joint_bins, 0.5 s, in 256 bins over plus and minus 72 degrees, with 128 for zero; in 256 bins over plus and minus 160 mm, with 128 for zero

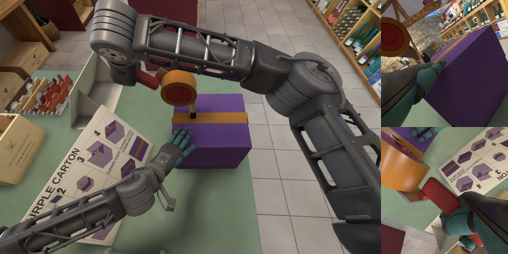R joints 95 20 -78 83 63 -84 -90, 677 -54 429, 90 -25 -35, -22 42 -88, 0, tips 33 78 87, 21 98 125, 6 44 80, -8 21 69. L joints 72 33 -95 121 23 -47 61, 438 -81 190, 21 -24 -95, -62 72 -32, 30, tips 55 -104 74, 27 -144 96, 4 -155 100, -18 -145 97. Torso joints 362. Base. Head -25 58. Camera 222 -29 752, 48 -22 -85, -42 -91 0

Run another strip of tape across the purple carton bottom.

128 128 128 128 128 128 128 0 128 128 128 128 128 128 128 128 128 128 128 128 126 123 129 127 126 125 130 76 128 128 128 128 127 127 129 129 129 128 129 129 128 128 128 128 128 128
